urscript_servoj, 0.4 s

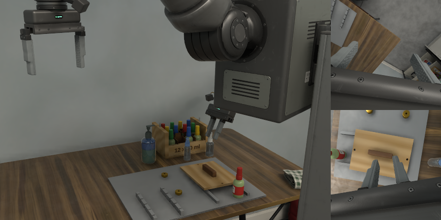R joints 79 52 -121 105 -30 3 -130, 442 -253 921, 3 50 -87, 100 -5 0, 29. L joints -7 136 11 125 -60 36 142, 367 445 1301, 0 0 -100, 0 100 0, 110. Torso joints 891. Base. Camera -358 850 1441, 66 -69 -29, -72 -69 0
servoj([1.3774, 0.9036, -2.1034, 1.8334, -0.5149, 0.0464, -2.2710]) # right
rq_move(189) # right
servoj([-0.1245, 2.3704, 0.1888, 2.1772, -1.0544, 0.6300, 2.4805]) # left
rq_move(0) # left
set_torso([0.891])
set_base([0.000, 0.000, 0.0000])

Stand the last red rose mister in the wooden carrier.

servoj([1.3776, 0.8483, -2.1546, 1.9640, -0.5698, 0.0199, -2.4444]) # right
servoj([-0.1258, 2.3686, 0.1885, 2.1795, -1.0532, 0.6266, 2.4825]) # left
set_torso([0.892])
set_base([0.000, 0.000, -0.0003])
